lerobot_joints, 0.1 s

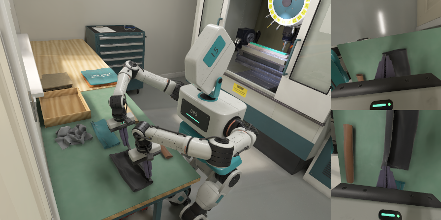R joints 117 36 -115 97 -61 85 -31, 433 -176 66, -16 2 -99, 98 -9 -16, 3. L joints 108 19 -104 86 116 -89 -32, 442 66 63, -16 1 -99, 98 -10 -16, 3. Torso joints 229. Base. Camera 850 662 837, -53 -67 -51, -81 58 8
{"right_j1.pos": 117.4, "right_j2.pos": 36.3, "right_j3.pos": -115.0, "right_j4.pos": 97.2, "right_j5.pos": -61.1, "right_j6.pos": 84.7, "right_j7.pos": -31.5, "right_grip.pos": 2, "left_j1.pos": 108.3, "left_j2.pos": 18.9, "left_j3.pos": -103.7, "left_j4.pos": 86.2, "left_j5.pos": 115.7, "left_j6.pos": -88.6, "left_j7.pos": -31.8, "left_grip.pos": 2, "t1.pos": 229.4, "forward.pos": 0.0, "left.pos": 0.0, "turn_left.pos": 0.0}

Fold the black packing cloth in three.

{"right_j1.pos": 114.7, "right_j2.pos": 33.6, "right_j3.pos": -114.9, "right_j4.pos": 89.7, "right_j5.pos": -60.0, "right_j6.pos": 86.4, "right_j7.pos": -35.9, "right_grip.pos": 2, "left_j1.pos": 107.3, "left_j2.pos": 15.7, "left_j3.pos": -105.5, "left_j4.pos": 78.5, "left_j5.pos": 117.5, "left_j6.pos": -90.0, "left_j7.pos": -36.7, "left_grip.pos": 1, "t1.pos": 228.5, "forward.pos": 0.1, "left.pos": 0.0, "turn_left.pos": 0.0}
